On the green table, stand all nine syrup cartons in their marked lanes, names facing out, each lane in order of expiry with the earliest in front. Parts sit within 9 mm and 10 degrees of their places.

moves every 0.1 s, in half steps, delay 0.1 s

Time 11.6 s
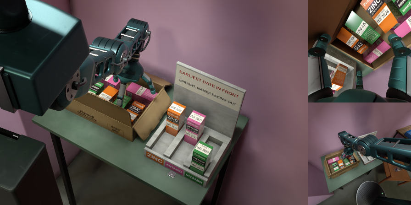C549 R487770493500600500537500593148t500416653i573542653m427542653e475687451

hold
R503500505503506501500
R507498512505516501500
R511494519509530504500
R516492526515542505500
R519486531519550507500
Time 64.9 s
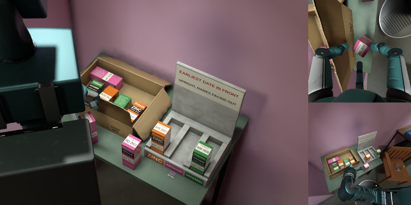C549 R451766466527595517417532454062t500460653i534520652m466519652e442748394

R500522504500496494500
R500510502500498498500
R500502500
hold
hold
R500510500
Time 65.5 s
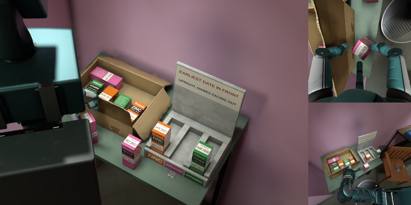C549 R451769466530594517419535453062t500460653i534520652m466519652e443748393

R498522500500502502500
R498526498
R500526498
R500524500
R500524500
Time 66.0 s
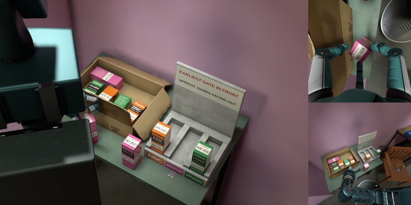C549 R450774466529594517418534454062t500460653i534520652m466519652e444748391

R500520500
R500516500
R500510500
R500504500
hold
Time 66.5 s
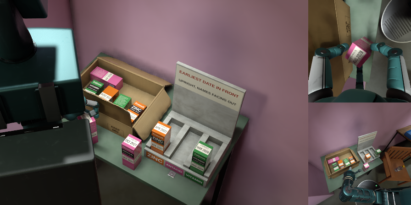C549 R450779466529594517418534454062t500460653i534520652m466519652e444748390

Rt500503500i498499500m502499500
Rt500505500i493496500m504498500
Rt500505500i495497500
Rt500505500m504498500
Rt500501500i499500500m501500500
Rt500505498i494496498m506496498
Rt500509497i488493496m512493496
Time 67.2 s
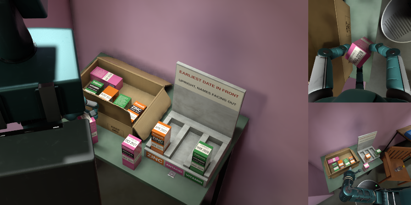C549 R450778466529594517418534454054t500465653i531518652m469518653e444748390

Rt500512496i485491495m515491495
R500498500t500510497
R500484500
R500472500
R500470500
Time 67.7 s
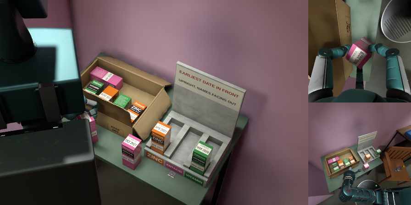C549 R450776466529594517418534454050t500468652i529517652m470517652e444748390

R500474500i486493495
R500484500
R500494500
hold
hold
R507484490498504498500i486493495m515493495
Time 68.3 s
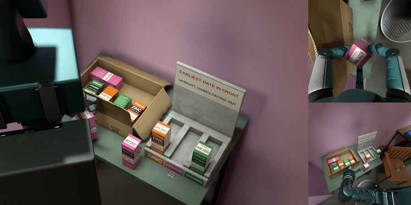C549 R450772466529594517418534454050t500468652i529517652m470517652e443748392

R517468481496508498500i486493495m515493495
R532450476496512498500t500507498i486494495m515493495
R544436473494516498500i485494495m515493495
R554426471492520498500i485494495m515493495
R562422474490522495500i485494495m515493495
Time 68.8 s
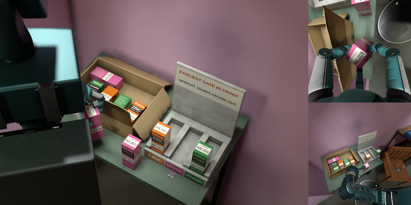C549 R460758460533594509414533462050t500468652i529517652m470517652e442747396

R568424472488522495500i485494495m515493495
R574428471488522495500i485494495m515494495
R584444467490520495500i485494495m515494495
R590460464490520495500i485494495m516494495
R597476460490518495500i485495495m516494495
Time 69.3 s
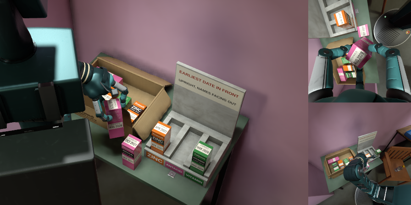C549 R481742451535593493409533477050t500468652i529517652m470517652e444746409

R599488458492516498500i485495495m516494495
R595504452496512498500i485495495m516494495
R591516448498510498500i485495495m516494495
R586532445502506500500i485495495m516494495
R580546443508504500500i485495495m516494495
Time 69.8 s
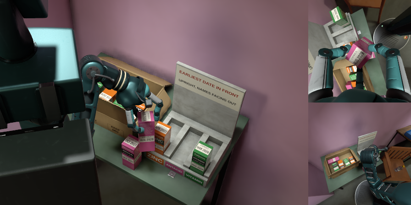C549 R506744437534593486406532486050t500468652i529517652m470517652e450746405

R576558443512502501500i484495495m516495495
R571562446514502501500i484495495m516495495
R565568450514502503500i484495495m516495495
R561572454516500503500i484495495m516495495
R553570461514500501500i484495495m516495495
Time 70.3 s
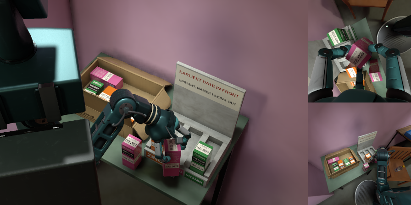C549 R525761423531595497405531491050t500468652i529517652m470517652e445748392

R542566471512500499500i484495495m516495495
R525560484508500499500i484495495m517495495
R512550495i484495495m517495495
R502538500502500500500i484495495m517495495
R500526500i484495495m517495495
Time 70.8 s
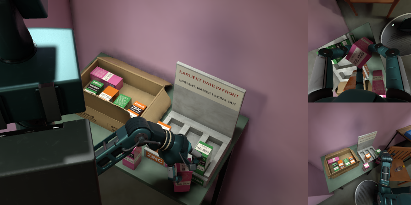C549 R531775419531595502405531494050t500468652i529517652m470517652e440747390

R500520500t500506499i484495495m517495495
R500514500i484496495m517495495
R498508500i483496494m517495494
Rt500506498i483496495m517495495
Ri483496495m517495495
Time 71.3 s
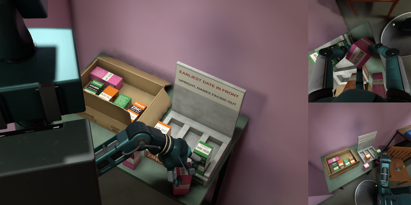C549 R531778419531595503405531494050t500468652i529517652m470517652e439747390

Ri484496495m517495495
R500500500t500505498i488497496m513496496
Rt500502500i496499499m504499499
Rt500499500i501500500m499500500
Rt500498500m499501500
Rt500498500i501501500m499501500
Rt500497500i502501500m499501500
Rt500496500i504502500m497502500
Rm497502500
Rt500497500i501501500m498501500
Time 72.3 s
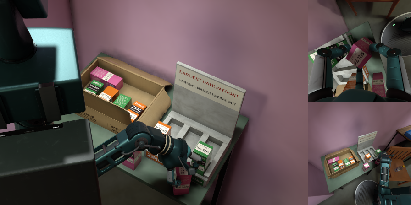C549 R531778419531595503405531494059t500463652i533519652m466519652e439747390

Rt500498500m501500500
R500498500t500498500i500500501m501500500
R500484500i501500500
R500466500
R500454500502504500500
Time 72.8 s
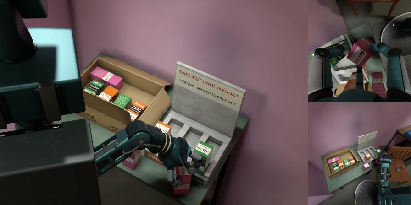C549 R531775419531595503405531494062t500460652i534520652m466520652e440747390

R500450500504510500500i499500500
R502454500508522500500
R502462500512536501500
R502470500518550501500
R502476500520560501500
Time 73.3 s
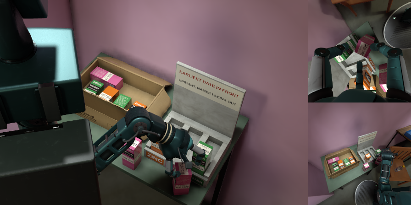C549 R532764419532595504407530522062t500460652i534519652m466520652e447747393

R502482500520564501500
R502488502520562501500i501500500
R502494502520558499500
R500500502518554499500
R498512502512542499500
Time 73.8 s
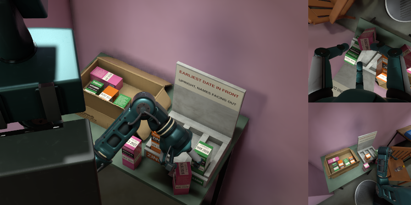C549 R532761419534594504434521572062t500460652i534520652m466520652e455746399

R500522502508532500500
R500528502506518500500
R500526500504508500500
R500518500
R500506500
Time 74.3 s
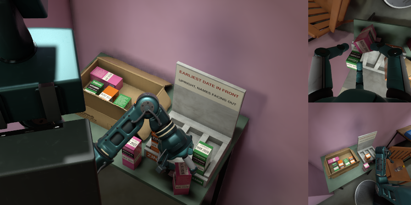C549 R532767419534594503447517583062t500460652i534520652m466520652e454746399

hold
hold
R498510500498498500500
R498522500
R498526500500498502500
R500524500
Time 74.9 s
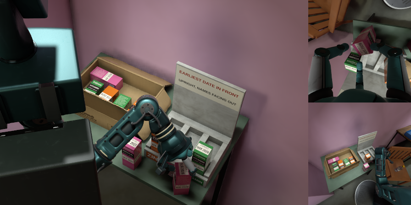C549 R532770419534594502446518582062t500460652i534520652m466520652e453747398

R500524498
R500524500
R500522500
R500516500
R500508500
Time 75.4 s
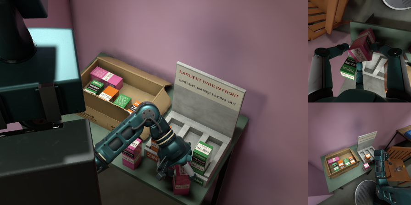C549 R532776419534594503446517582062t500460652i534520652m466520652e451747397

hold
hold
Rt500502500i498499500m502499500
Rt500508500i496498500m507496500
Rt500510500m505497500
Rt500504500i496498500m504498500
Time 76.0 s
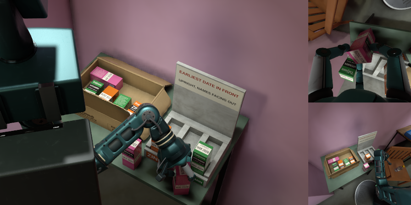C549 R532777419534594503446517582055t500465653i532518652m469518653e451747397

Rt500498500i499500500m499500500
Rt500504498i495497498m506496498
Rt500510497i490494497m512493496
Rt500513496i486492495m516491494
R500498500i487493496m515491495
R500486500
R500472500
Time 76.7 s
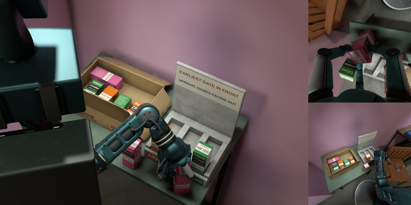C549 R532777419533594503446517582051t500466652i529517652m470517652e451747397

R500468500
R500474500
R500484500
hold
hold
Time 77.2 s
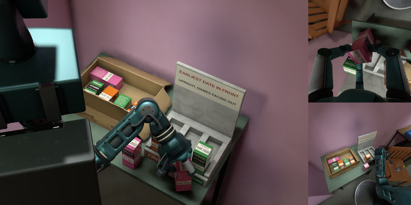C549 R532771419534594503446517582051t500466652i529517652m470517652e453747398

hold
R490486505498490502500
R481468513496480504500m513491495
R474452526496468506500m513491495
R475446541498458506500m513490495
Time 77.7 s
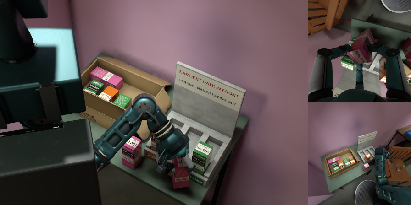C549 R528765422531595505434517573051t500466652i529517652m470517652e453747399

R486450561500448506500i489494496m513490495
R503458576500446506500m513490495
R525466584500448502500m513490495
R543474583502450500500m513490495
R551480583502454500500m513490495
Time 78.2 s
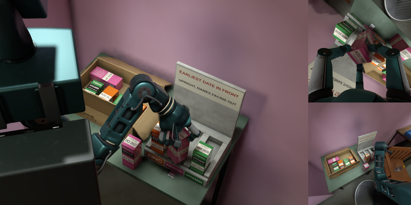C549 R531755442522596517407515534051t500466652i529517652m470517652e462744407

R553486581502458498500m513490495
R547496575504464498500m513490495
R540506563504472498500m513489495
R527518546504480498500m513489495
R516528527502488500500m513489495
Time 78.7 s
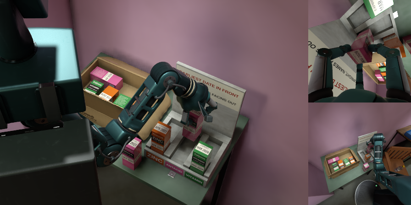C549 R542755461516596524401515505051t500466652i529517652m470517652e472739414

R507532510502494500500m513489495
R502528502m513489495
R500516500m512489495
R500504500m512489495
Rm512489495
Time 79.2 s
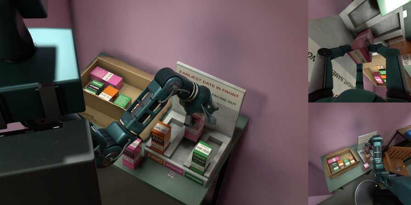C549 R543760462515595526401515502051t500466652i529517652m470517652e471740413

Rm512489495
R500500500m512489496
R502504502m512488495
R504508504m512488495
R502512504i490494497m513488495
R500514502t500512497m513488495
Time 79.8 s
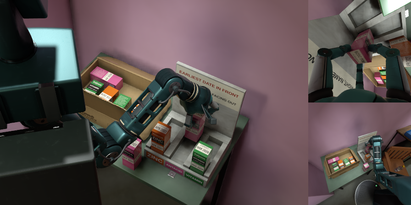C549 R544762463515595526401515502051t500466652i529517652m470517652e471740413

R500516500m512488495
R502518502m512488495
R502520504m513488495
R502520504m513488495
R502518504m513488495
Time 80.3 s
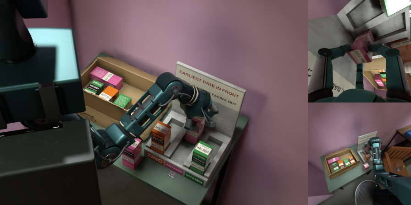C549 R544767464515595525401515502051t500466652i529517652m470517652e470741412

R500514502m513488495
R500508500m512488495
Rm512488495
Ri490494497m513488495
Rm513488495
Rt500509498i493495498m510491497
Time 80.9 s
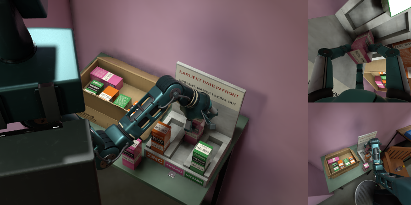C549 R545769464516595526401515502053t500465652i529517652m469518652e470741412

Rt500503499i498498499m503497499
Rt500499500i501500500m499500500
Rt500499500i501501500
Rt500498500i502501500m499501500
Rt500498500i502501500m499501500
Rt500498500i502501500m498501500
hold
R500498500
R500484500t500499500i501501500
R500466500
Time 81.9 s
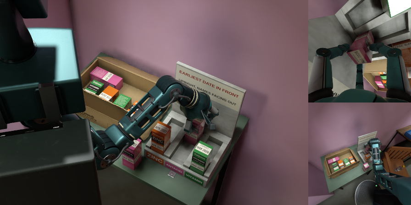C549 R545768464515595526401515502059t500462653i532518652m466519652e470741412

R500456498498502500500
R501454490498506502500t500499500i501501500
R504458472494514508500
R505464450489524511500
R508472428485536515500
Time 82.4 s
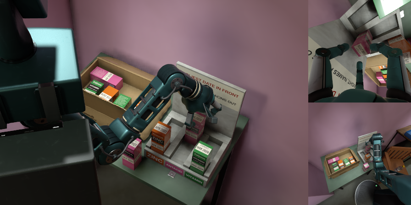C549 R545757458514597520401511512061t500461653i533519652m466519652e475738415

R509480412483544519500
R508492410483544519500
R507502418483540517500
R506516436485532513500
R503526456489522509500
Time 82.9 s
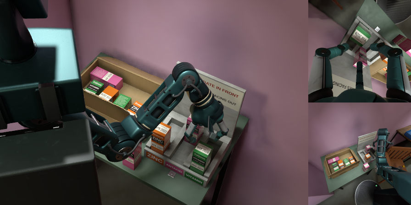C549 R547756436503600503411501546061t500461653i533519652m466520652e482735415

R501530476494512506500
R500526492
R500516498
hold
hold
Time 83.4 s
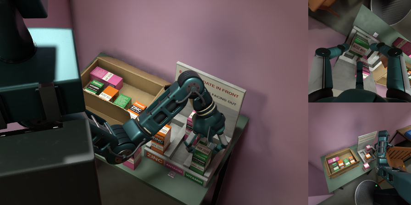C549 R547761433500600500414500551061t500461653i533519652m466520652e481736413

hold
R500510500
R500520500
R498524500
R498522500
R500520500
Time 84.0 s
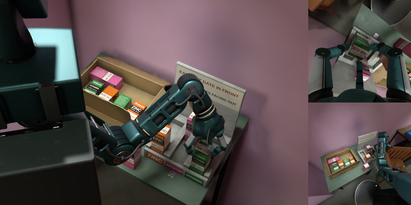C549 R547765433500600500414500551061t500461653i533519652m466520652e480737412

R500516500
hold
R500502500
hold
Rt500505500i496498501m504498500
hold
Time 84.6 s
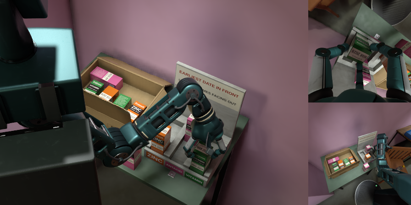C549 R547768433500600500414500551061t500461653i533519652m466519652e479737412

Rt500505500i496498500m504498500
Rt500505500i499500500m501499500
Rt500503499i495497498m504498499
Rt500507498i490494497m510494497
R500500500500500502500t500510496i484491494m515491494
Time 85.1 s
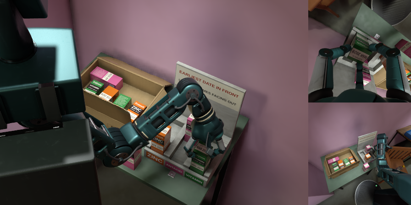C549 R547768433500600500414500551052t500467652i530517652m469518652e479737412

hold
R500494500m514492495
R500486500i486492495
R500482500
R500484500
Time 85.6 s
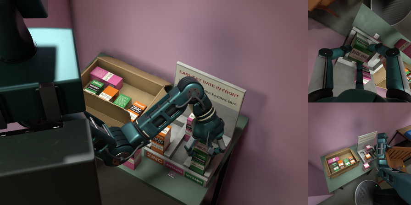C549 R547766433499600500414499551050t500469652i529517652m470517652e480736412

R500488500
R500492500
hold
hold
hold
R509500515
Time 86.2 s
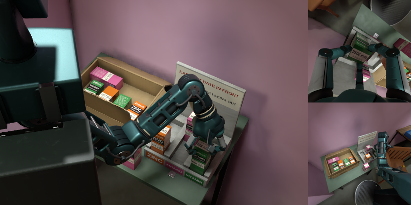C549 R547765433499600500414499551050t500469652i529517652m470517652e481736413

R518500529502502500500
R524498538
R524502538502502498500
R520508531
R513514521
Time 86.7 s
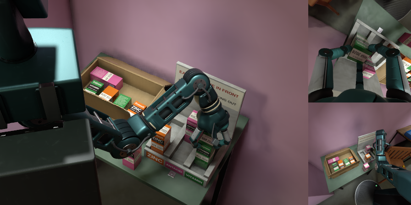C549 R552765441500600501415499552050t500469652i529517652m470517652e485732418

R507514510
R504512506i485493495m514493495
R502506504i485493495m514493495
Ri485493495m514493495
Ri485493495m514493495
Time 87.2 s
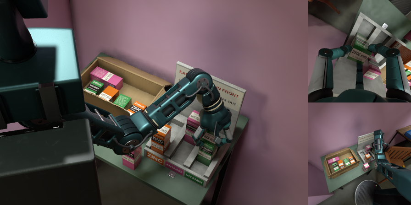C549 R554768444500600501415499552049t500469652i529517652m470517652e486731418

Ri485493495m514494495
Rt500506498i489495497m511495497
Rt500502499i496498499m504498499
Rt500499500i501500500m499500500
Rt500499500i501501500m499501500
Rt500498500i501501500m499501500
Rt500498500i502501500m498501500
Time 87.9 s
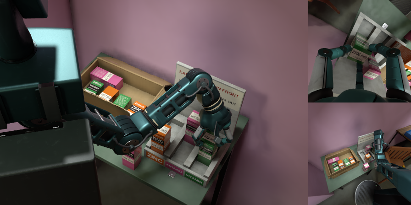C549 R554768443500600501415499552053t500467652i531518652m468518652e486731418

Rt500497500i502501500m498501500
hold
R500498500t500499500
R500484500t500498500
R500466500502502500500
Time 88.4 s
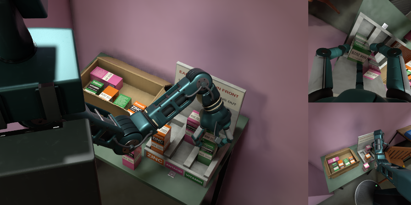C549 R554768443500600501415499552058t500464652i533519652m467519652e486731419

R496460504506506500500t500498500
R492462507510512501500
R487468513518520499500t500499501
R483476519528530496500
R476484525536540496500
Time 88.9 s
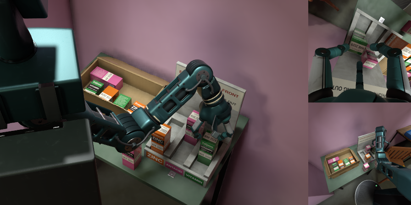C549 R552758446502599512421494561060t500462652i533519652m467519652e487731418

R472490530542546497500
R470492532544550497500
R470492534546550497500
R470494534546550497500
R468496534546552497500t500497500i503501500m498501500
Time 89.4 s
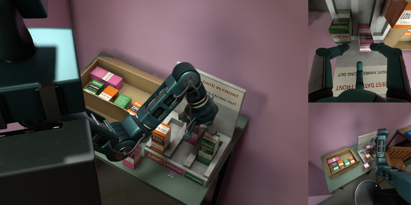C549 R545755455519587546453467582060t500462653i533519652m466519652e478737414

R466494536546552497500t500495500i505503500m496502500
R466492536546550499500
R466490538544552503500
R463490540544552507500
R463496540542552509500
